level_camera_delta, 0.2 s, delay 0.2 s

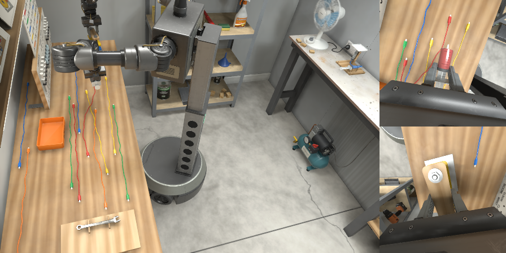R -509 1019 1699, 0 100 1, -88 1 -48, 40. L -409 1058 1283, -13 94 32, 92 0 39, 27. Base. Camera 2050, 9 73 68, 99 -12 0

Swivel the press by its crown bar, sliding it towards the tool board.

R500491499500500500488 L500500500500500500491 B500500500
